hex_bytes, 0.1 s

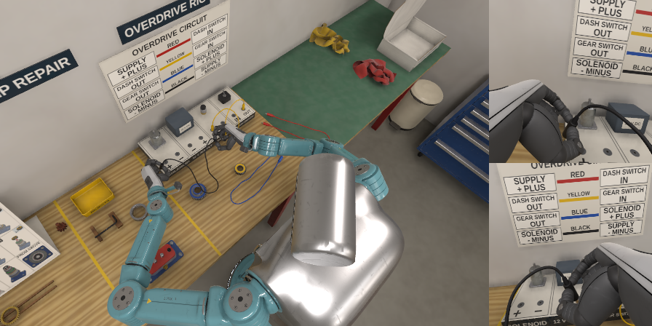R -41 944 593, -75 64 -15, -33 -17 93, 2, tips 18 35 106, 19 58 107, 7 45 62. L -231 998 520, 25 59 77, 85 26 -47, 2, tips 16 -34 106, 19 -57 108, 7 -45 62. Base. Camera 1141, 7 88 48, 100 -8 0

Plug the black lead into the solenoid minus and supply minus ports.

7C48258067A1843859FFF80080080080080080080080080080981F8658737EC741FFF800800800800800800800800800800800800
